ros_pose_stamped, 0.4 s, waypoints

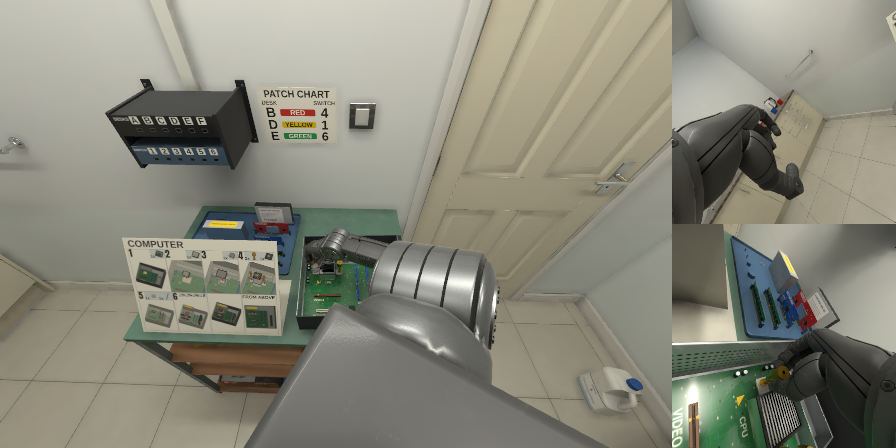R 397 -460 80, 2 2 -100, 96 -29 1, 11, tips 12 27 104, 20 50 105, 6 51 105, -8 34 53, -17 33 48. L 529 299 379, 41 8 -91, -90 15 -40, 28, tips 13 -11 91, 13 -67 92, 5 -36 62, -8 -34 55, -18 -33 50. Base. Head -60 46. Camera 91 -72 773, 35 -60 -72, -87 -50 0
right_pose: {position: {x: 0.3975, y: -0.4596, z: 0.0805}, orientation: {x: -0.802, y: -0.598, z: -0.012, w: 0.002}}
right_gripper: {position: 0.0114}
right_thumb: {thumb_x: 0.0116, thumb_y: 0.0266, thumb_z: 0.1037}
right_index: {index_x: 0.0197, index_y: 0.0505, index_z: 0.1053}
right_middle: {middle_x: 0.0056, middle_y: 0.0506, middle_z: 0.1052}
right_ring: {ring_x: -0.0084, ring_y: 0.0337, ring_z: 0.0530}
right_little: {little_x: -0.0175, little_y: 0.0326, little_z: 0.0481}
left_pose: {position: {x: 0.5291, y: 0.2989, z: 0.3785}, orientation: {x: -0.643, y: 0.735, z: -0.108, w: 0.187}}
left_gripper: {position: 0.0280}
left_thumb: {thumb_x: 0.0133, thumb_y: -0.0111, thumb_z: 0.0910}
left_index: {index_x: 0.0129, index_y: -0.0672, index_z: 0.0918}
left_middle: {middle_x: 0.0054, middle_y: -0.0362, middle_z: 0.0624}
left_ring: {ring_x: -0.0083, ring_y: -0.0341, ring_z: 0.0552}
left_little: {little_x: -0.0180, little_y: -0.0325, little_z: 0.0503}
base: {forward: 0.0000, left: 0.0000, turn_left: 0.000}
head: {pan: -1.051, tilt: 0.799}

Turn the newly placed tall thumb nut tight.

right_pose: {position: {x: 0.3984, y: -0.4603, z: 0.0824}, orientation: {x: -0.954, y: -0.299, z: -0.007, w: -0.006}}
right_gripper: {position: 0.0000}
right_thumb: {thumb_x: 0.0149, thumb_y: 0.0386, thumb_z: 0.1008}
right_index: {index_x: 0.0188, index_y: 0.0457, index_z: 0.1034}
right_middle: {middle_x: 0.0044, middle_y: 0.0443, middle_z: 0.1022}
right_ring: {ring_x: -0.0084, ring_y: 0.0336, ring_z: 0.0504}
right_little: {little_x: -0.0173, little_y: 0.0327, little_z: 0.0454}
left_pose: {position: {x: 0.5304, y: 0.3009, z: 0.3774}, orientation: {x: -0.643, y: 0.735, z: -0.108, w: 0.186}}
left_gripper: {position: 0.0285}
left_thumb: {thumb_x: 0.0125, thumb_y: -0.0105, thumb_z: 0.0911}
left_index: {index_x: 0.0127, index_y: -0.0673, index_z: 0.0918}
left_middle: {middle_x: 0.0054, middle_y: -0.0362, middle_z: 0.0625}
left_little: {little_x: -0.0178, little_y: -0.0325, little_z: 0.0504}
base: {forward: 0.0001, left: 0.0000, turn_left: 0.000}
head: {pan: -1.049, tilt: 0.799}
